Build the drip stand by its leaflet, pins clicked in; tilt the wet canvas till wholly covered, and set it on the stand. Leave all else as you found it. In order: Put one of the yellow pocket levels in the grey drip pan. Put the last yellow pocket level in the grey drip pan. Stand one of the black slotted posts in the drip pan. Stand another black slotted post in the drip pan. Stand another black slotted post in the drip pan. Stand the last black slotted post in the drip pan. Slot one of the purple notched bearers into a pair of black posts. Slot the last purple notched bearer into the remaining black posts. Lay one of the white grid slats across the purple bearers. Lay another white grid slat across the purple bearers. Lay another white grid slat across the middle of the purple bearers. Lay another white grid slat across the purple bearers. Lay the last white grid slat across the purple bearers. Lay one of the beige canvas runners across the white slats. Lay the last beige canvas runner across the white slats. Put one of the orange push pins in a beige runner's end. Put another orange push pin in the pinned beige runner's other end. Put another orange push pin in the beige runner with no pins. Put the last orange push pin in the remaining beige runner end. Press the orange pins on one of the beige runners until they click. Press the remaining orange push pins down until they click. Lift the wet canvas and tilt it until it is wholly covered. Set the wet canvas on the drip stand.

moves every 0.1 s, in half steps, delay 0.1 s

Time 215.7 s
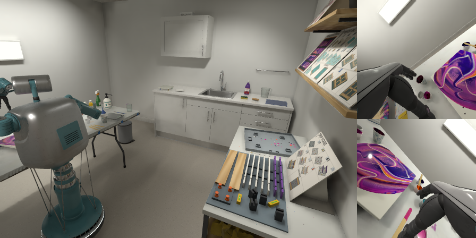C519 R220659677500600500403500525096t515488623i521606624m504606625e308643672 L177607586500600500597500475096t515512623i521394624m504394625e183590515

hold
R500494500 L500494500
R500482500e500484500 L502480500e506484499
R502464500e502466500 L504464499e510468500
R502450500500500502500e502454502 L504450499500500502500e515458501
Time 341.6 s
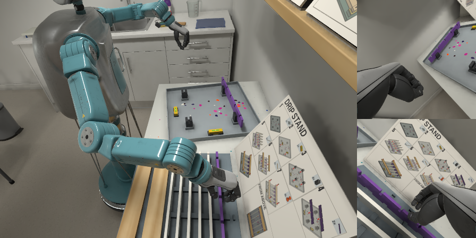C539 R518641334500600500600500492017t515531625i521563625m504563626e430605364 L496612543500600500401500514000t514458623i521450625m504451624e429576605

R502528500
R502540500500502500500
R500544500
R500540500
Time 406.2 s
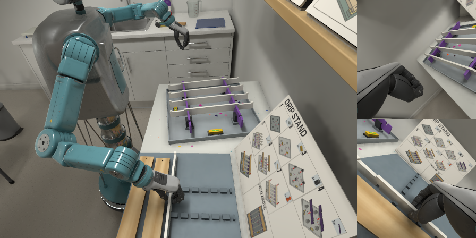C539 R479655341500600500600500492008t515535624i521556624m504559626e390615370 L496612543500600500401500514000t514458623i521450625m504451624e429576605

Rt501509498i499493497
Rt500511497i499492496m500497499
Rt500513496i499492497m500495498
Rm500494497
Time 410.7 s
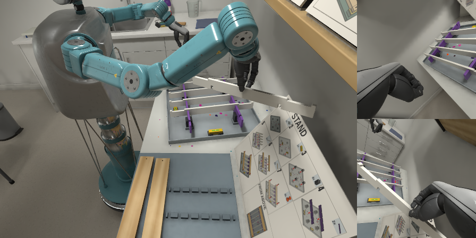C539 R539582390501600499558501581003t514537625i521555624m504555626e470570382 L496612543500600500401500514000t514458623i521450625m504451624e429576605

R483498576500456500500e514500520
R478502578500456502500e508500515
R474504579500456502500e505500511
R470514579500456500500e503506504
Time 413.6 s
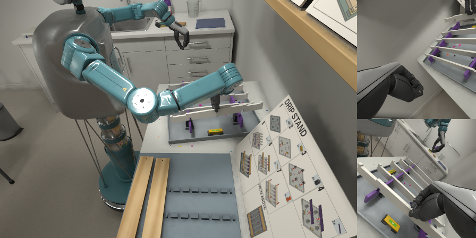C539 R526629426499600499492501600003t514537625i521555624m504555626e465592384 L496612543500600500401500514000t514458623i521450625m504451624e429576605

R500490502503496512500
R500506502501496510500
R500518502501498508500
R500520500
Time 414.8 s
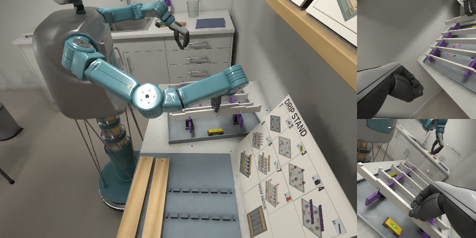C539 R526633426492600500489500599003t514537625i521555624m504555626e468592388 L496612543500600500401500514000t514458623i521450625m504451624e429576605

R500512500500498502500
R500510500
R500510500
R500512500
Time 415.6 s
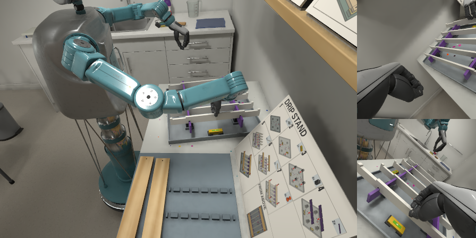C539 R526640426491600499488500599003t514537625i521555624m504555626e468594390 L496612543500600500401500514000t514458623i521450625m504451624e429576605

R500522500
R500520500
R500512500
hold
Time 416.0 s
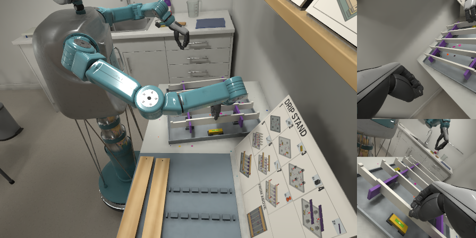C539 R526643426491600500488499599003t514537625i521555624m504555626e468596391 L496612543500600500401500514000t514458623i521450625m504451624e429576605

hold
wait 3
Re497514508
Re496526518
Re497528522
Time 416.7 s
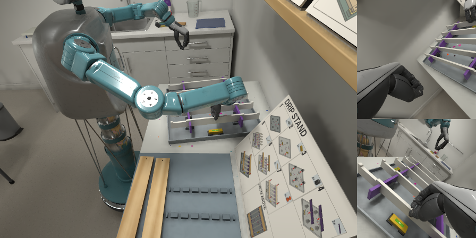C539 R526643426491600500488499599003t514537625i521555624m504555626e468598392 L496612543500600500401500514000t514458623i521450625m504451624e429577605

Re499526524
Re499524526
Re499522528
Re499518524
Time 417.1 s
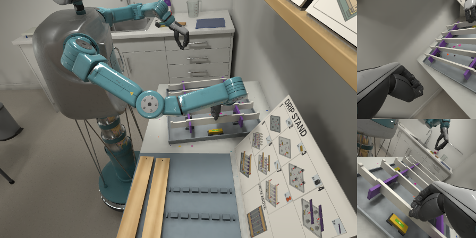C539 R526643426491600500488499599003t514537625i521555624m504555626e468603397 L496612543500600500401500514000t514458623i521450625m504451624e429576605

hold
hold
hold
Rt500504499i500496499m501500500
Rt500501500i500499500m500499500
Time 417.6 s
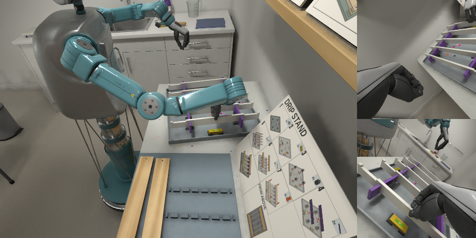C539 R526643426491600499488499599006t514535626i521556624m504556626e468604399 L496612543500600500401500514000t514458623i521450625m504451624e429577605

Rt500499500i500501500m500501500
Rt500499500i500502500m500501500
Rt500498500i500503500m500502500
R500502500t500498500i500503500m500503500
Rt500492499i500509500m500508499
Rt501488499i500515501m500513500
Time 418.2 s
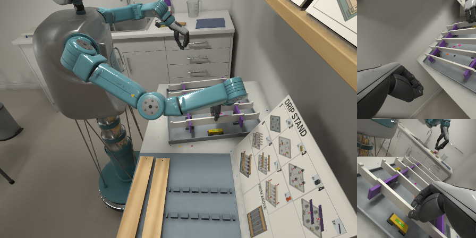C539 R526644426491600499488500599012t514532625i521560624m504560626e468604399 L496612543500600500401500514000t514458623i521450625m504451624e429577605

Rt501485499i500519501m500516500
Rt501484499i500520501m500517500
Rt500483500i500518501m500517500
Rt500488500i500511500
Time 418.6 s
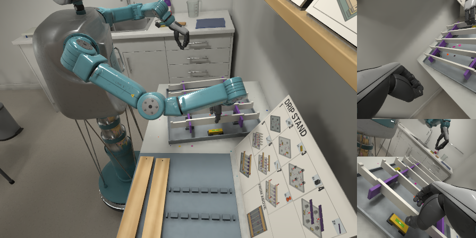C539 R526644426491600499488500599053t515514624i521584626m504580626e468604399 L496612543500600500401500514000t514458623i521450625m504451624e429577605

Ri500503500
Ri500498500
Ri500498500
hold
hold
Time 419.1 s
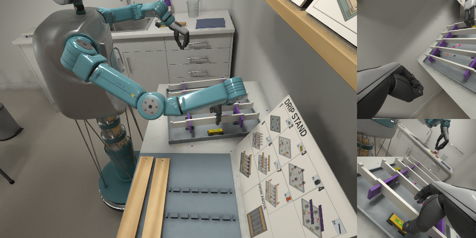C539 R526643426491600499488500599064t515507624i521586626m504586626e468604399 L496612543500600500401500514000t514458623i521450625m504451624e429577605

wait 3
R500498500
R498494498500502500500
R497486490500508500500
R497472477502516500500
R494462465504524502500e483496462
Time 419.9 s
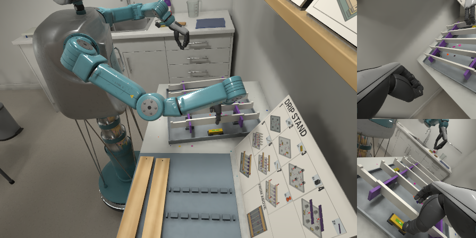C539 R526640424491600500494499600064t515507625i521586626m504586626e467605396 L496612543500600500401500514000t514458623i521450625m504451624e429577605

R492460453507534505500e476496451
R489468442511540507500e464502447
R485480438513544508500
R484492436513546508500
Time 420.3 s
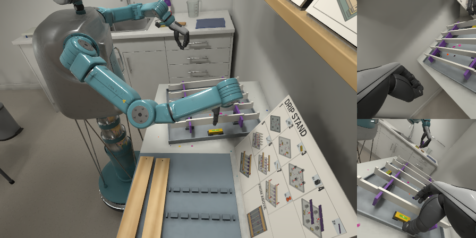C539 R524634413488599510521493597064t515507625i521586626m504586626e460605386 L496612543500600500401500514000t514458623i521450625m504451624e429576605

R482498435513546506500
R480500435516544504500
R476502435516544504500
R474502432514546504500
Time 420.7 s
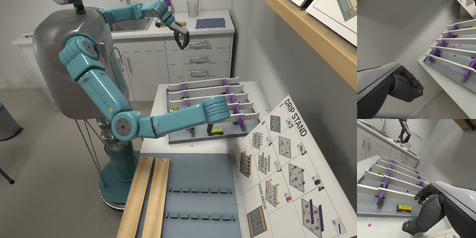C539 R520633400490597524552484584064t515507625i521586626m504586626e447609377 L496612543500600500401500514000t514458623i521450625m504451624e429576605

R472502432512546501500
R468502434512544499500
R464500433510544497500
R460500431506544499500
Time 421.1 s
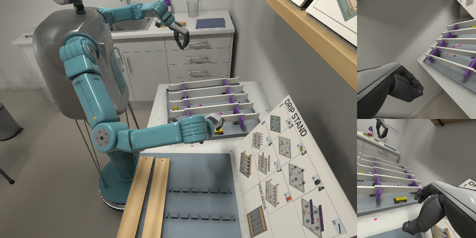C539 R513633387500594534576478561064t515507625i521586626m504586626e432614371 L496612543500600500401500514000t514458623i521450625m504451624e429576605

R454502430504544499500
R450502429500544498500
R445502427496546501500
R437500426490544503500
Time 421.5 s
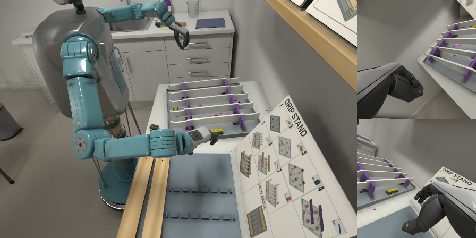C539 R504633372512594533591476533064t515507625i521586626m504586626e415618370 L496612543500600500401500514000t514458623i521450625m504451624e429576605

R427500423485544506500
R419502420480542512500
R411504421478538517500
R408518426475532521500e438498509
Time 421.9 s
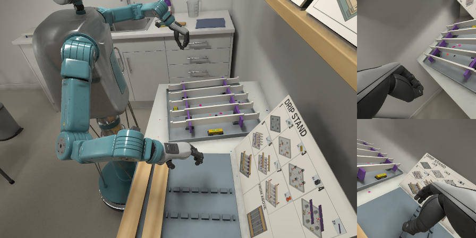C539 R487634354513598516599486507064t515507625i521586626m504586626e399619371 L496612543500600500401500514000t514458623i521450625m504451624e429576605

R409536434477524521500
R418552446481516520500
R436558460486508514500
R459550475491504509500
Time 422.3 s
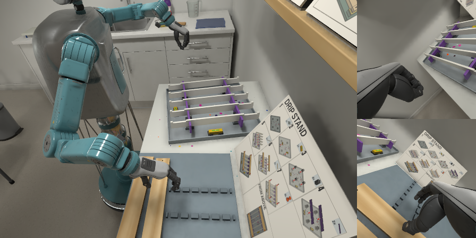C539 R470643342502600502600498495064t515507625i521586626m504586626e388620375 L496612543500600500401500514000t514458623i521450625m504451624e429576605

R479534487
R495518495
hold
hold
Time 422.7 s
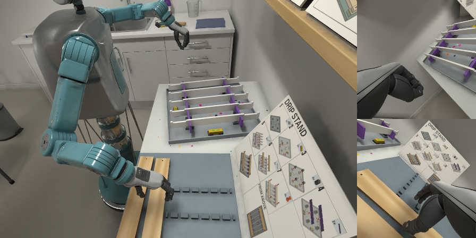C539 R467648340500600500600500494064t515507625i521586626m504586626e387620377 L496612543500600500401500514000t514458623i521450625m504451624e429576605

hold
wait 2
R502514502
R502528502500502500500
R502538502
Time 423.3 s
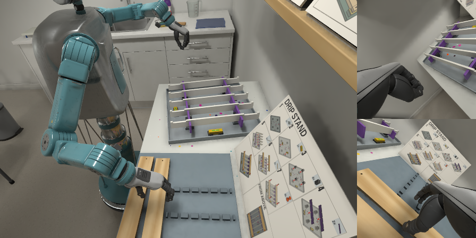C539 R468650341500600500600500494064t515507625i521586626m504586626e387621378 L496612543500600500401500514000t514458623i521450625m504451624e429576605

R502542500500502500500
R502540500
R500534500
R500518500
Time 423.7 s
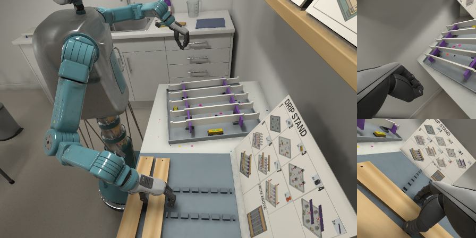C539 R468658341500600500600500493063t515508625i521586626m504586626e387623380 L496612543500600500401500514000t514458623i521450625m504451624e429576605

hold
hold
hold
Re516518516
Re532534532
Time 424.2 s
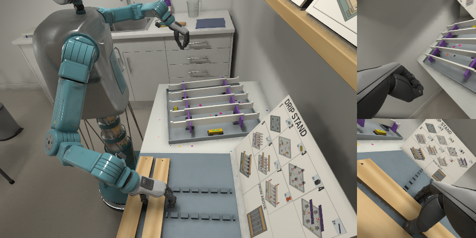C539 R468659341500600500600500493063t515508625i521586626m504586626e388625381 L496612543500600500401500514000t514458623i521450625m504451624e429576605

R500500500e544538538
Re546534536
Re546530534
hold
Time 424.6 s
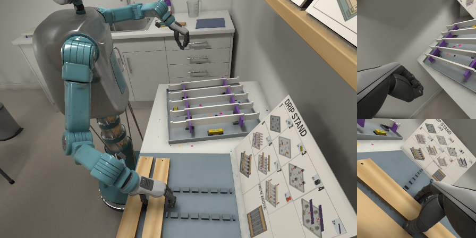C539 R468659341500600500600500493063t515508625i521586626m504586626e397632389 L496612543500600500401500514000t514458623i521450625m504451624e429576605

hold
hold
Rt500501500i500499500m500498500
Rt500504500i500496500m500495500
hold
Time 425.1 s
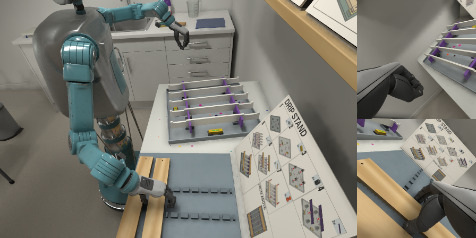C539 R468659341500600500600500493061t515509625i521585626m504584626e398632389 L496612543500600500401500514000t514458623i521450625m504451624e429576605

Rt500504500i500496500m500495500
Rt500499500i500496500m500494500
Ri500496500m500494500
Ri500495500m500494500
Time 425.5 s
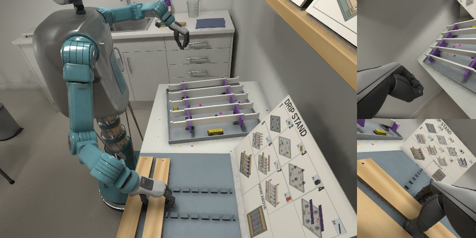C539 R468659341500600500600500493055t515509625i521580626m504578626e398632389 L496612543500600500401500514000t514458623i521450625m504451624e429576605

Ri500495500m500500499
Ri500494500
Ri500497500
Rt500508500i500495499m500496500
Rt501516499i500491498m500493499
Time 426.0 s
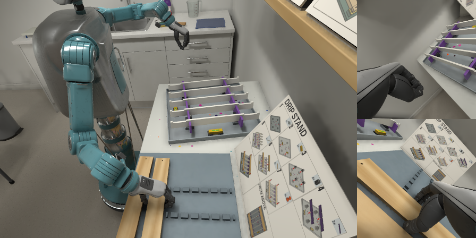C539 R468659341500600500600500493054t515508625i521576626m504578625e398632389 L496612543500600500401500514000t514458623i521450625m504451624e429576605

Rt501522497i499487497m500491498
R500494500
R500484500t501522497i499486497m501492498
R502460500t501521497e509496491
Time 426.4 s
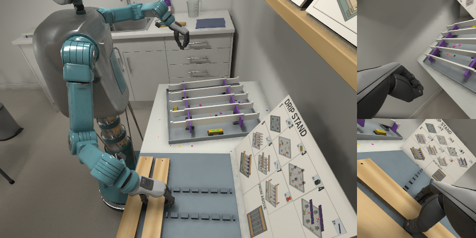C539 R468658341500600500600500493050t515510624i521575625m504575625e398632389 L496612543500600500401500514000t514458623i521450625m504451624e429576605

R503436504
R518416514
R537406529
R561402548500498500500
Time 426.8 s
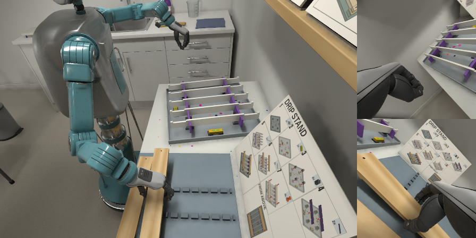C539 R470645343500600500600500493050t515510624i521575625m504575625e402630384 L496612543500600500401500514000t514458623i521450625m504451624e429576605

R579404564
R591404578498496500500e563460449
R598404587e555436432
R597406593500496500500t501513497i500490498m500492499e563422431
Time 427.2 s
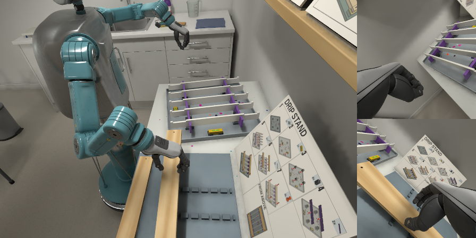C539 R487625357500600498600500495024t516527622i520563623m505569623e415621373 L496612543500600500401500514000t514458623i521450625m504451624e429577605

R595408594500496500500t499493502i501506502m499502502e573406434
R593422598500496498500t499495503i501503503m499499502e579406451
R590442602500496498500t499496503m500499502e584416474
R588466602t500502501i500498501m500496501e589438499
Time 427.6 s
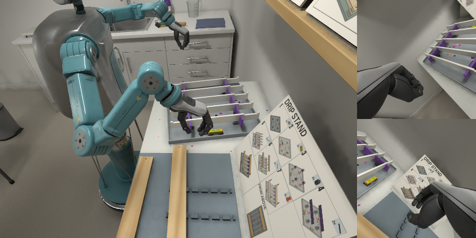C539 R506607377499600497600501497025t515526624i521564625m504567625e431602363 L496612543500600500401500514000t514458623i521450625m504451624e429576605

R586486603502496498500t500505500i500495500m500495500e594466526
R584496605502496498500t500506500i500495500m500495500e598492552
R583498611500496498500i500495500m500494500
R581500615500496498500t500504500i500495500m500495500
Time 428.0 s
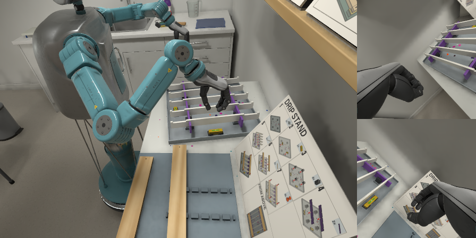C539 R524604397499600497600501498014t515531624i521559625m504561625e451597372 L496612543500600500401500514000t514458623i521450625m504451624e429576605

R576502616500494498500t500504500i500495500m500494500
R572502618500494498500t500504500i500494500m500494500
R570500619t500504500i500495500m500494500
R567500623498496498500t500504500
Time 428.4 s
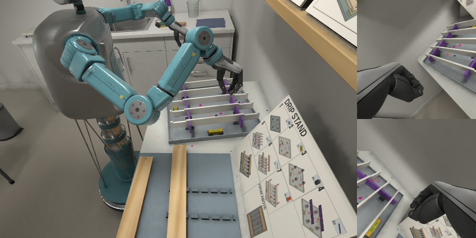C539 R539604421499600496600501501003t516536624i521553626m504554626e468596391 L496612543500600500401500514000t514458623i521450625m504451624e429576605

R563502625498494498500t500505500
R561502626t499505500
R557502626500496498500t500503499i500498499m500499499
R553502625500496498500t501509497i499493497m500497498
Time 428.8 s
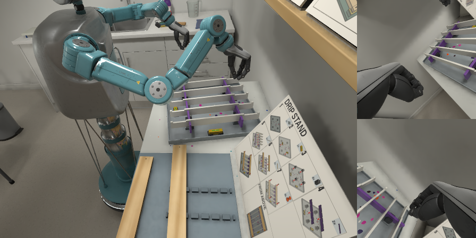C539 R552604446499600495600501503000t515540625i521552626m504551626e478591412 L496612543500600500401500514000t514458623i521450625m504451624e429576605

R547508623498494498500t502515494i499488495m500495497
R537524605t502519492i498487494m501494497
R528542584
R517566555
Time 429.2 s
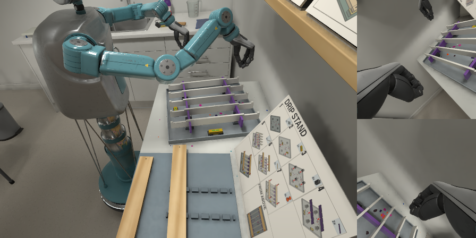C539 R560607468499600494600501505000t514543623i521550625m504548624e481584431 L496612543500600500401500514000t514458623i521450625m504451624e429576605

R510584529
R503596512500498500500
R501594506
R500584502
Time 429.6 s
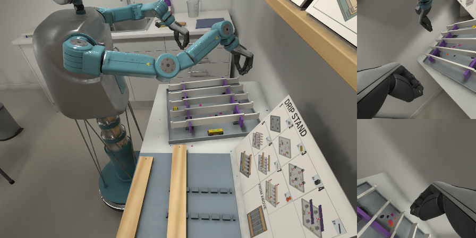C539 R562624473500600494600501506000t514543623i519551625m505548624e479591434 L496612543500600500401500514000t514458623i521450625m504451624e429576605

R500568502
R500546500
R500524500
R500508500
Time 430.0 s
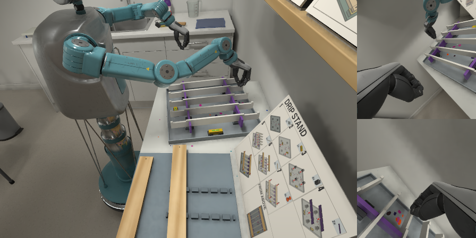C539 R562636473500600494600501506000t514543623i519551625m505548624e477595435 L496612543500600500401500514000t514458623i521450625m504451624e429576605

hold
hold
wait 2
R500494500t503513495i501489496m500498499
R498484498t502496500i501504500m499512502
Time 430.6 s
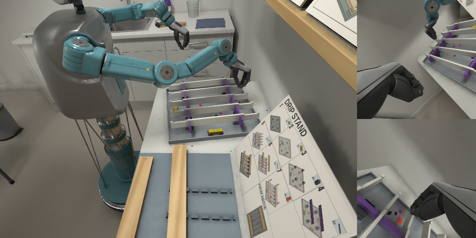C539 R562637473500600494600501506000t514543623i519551625m505548624e477595435 L496612543500600500401500514000t514458623i521450625m504451624e429576605

R495460491t501473502i502524502m499530503
R490438483t501466501i501533500m499535501
R479420461t500470500i501526500m500524499e506492448
R463412439502502500500i500516498m500512498e503498426
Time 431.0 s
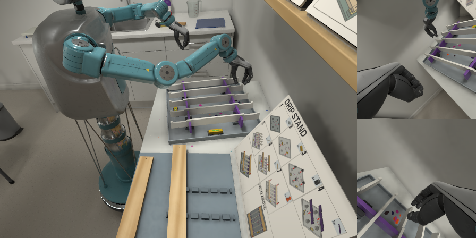C539 R560625470500600494600500506052t515513625i521580626m504582626e478594429 L496612543500600500401500514000t514458623i521450625m504451624e429576605

R450412415
R440418400502504500500t500498500
R435438391502504502500i500501500
R433458387502504502500
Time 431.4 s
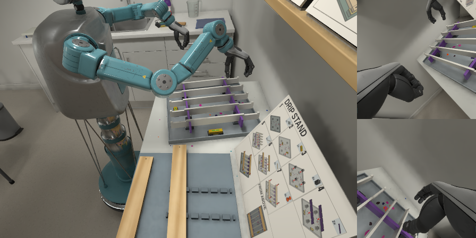C539 R548608450501600496600499504064t515507624i521586625m504586625e476596410 L496612543500600500401500514000t514458623i521450625m504451624e429576605

R433480387
R433496387500504502500
R433506387502504502500
R433510387502504502500
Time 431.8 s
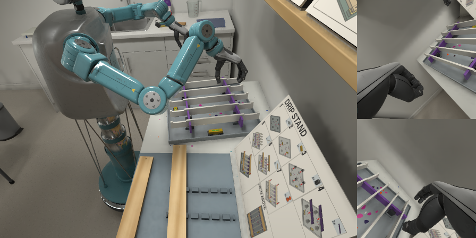C539 R536606430501600497600499502064t515507624i521586625m504586625e465600390 L496612543500600500401500514000t514458623i521450625m504451624e429576605

R433516387502504502500
R433522387502504502500
R433526387502504502500
R433528387500504502500
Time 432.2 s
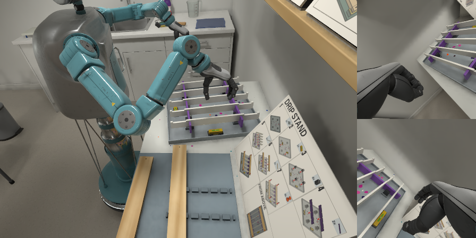C539 R521610404501600498600499499064t515507624i521586625m504586625e446602370 L496612543500600500401500514000t514458623i521450625m504451624e429576605

R433532389500504502500
R433532391502504500500
R433532389502504500500e404538492
R433530387500504502500
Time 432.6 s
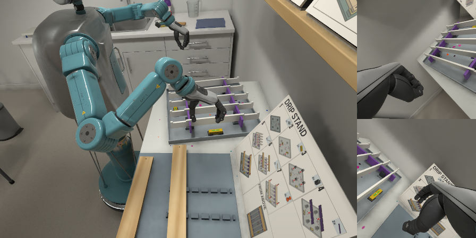C539 R509616384501600500600499497064t515507624i521586625m504586625e423605362 L496612543500600500401500514000t514458623i521450625m504451624e429576605

R435528389500506502500
R438522396
R448518413500504502500
R460514435
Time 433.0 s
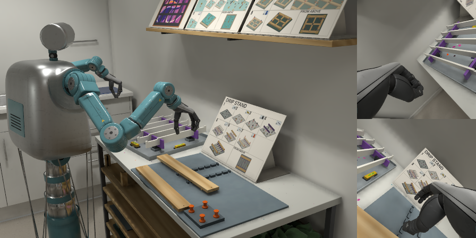C516 R505624630501600501586499550064t515507624i521586625m504586625e432615585 L404616781500600500410500457000t514458623i521450625m504451624e314580796

R502508454499502502500
R501504477
hold
R500502497
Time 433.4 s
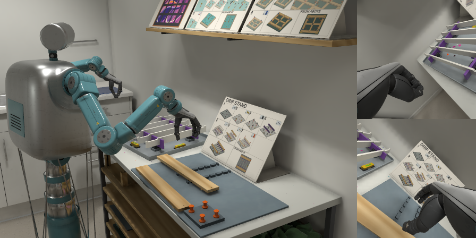C516 R505625622500600501587499550064t515507624i521586625m504586625e430616584 L404616781500600500410500457000t514458623i521450625m504451624e314580796

hold
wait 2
R501504493
R501512480
R500532460500498500500
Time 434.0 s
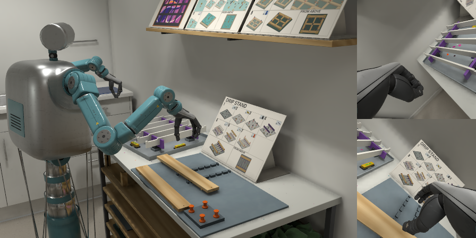C516 R505626621500600500587500549064t515507624i521586625m504586625e429616584 L404616781500600500410500457000t514458623i521450625m504451624e314580796

R500552448500496500500
R502572452499496502500
R500584466499496502500
R499580483
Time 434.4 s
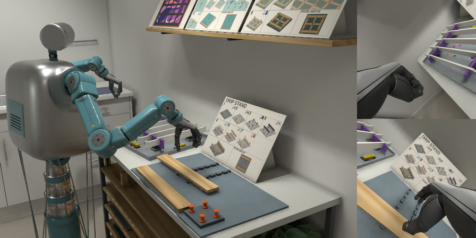C516 R506638611500600500586500552064t515507624i521586625m504586625e423620584 L404616781500600500410500457000t514458623i521450625m504451624e314580796

R500566494
R500540500
R502522501
hold
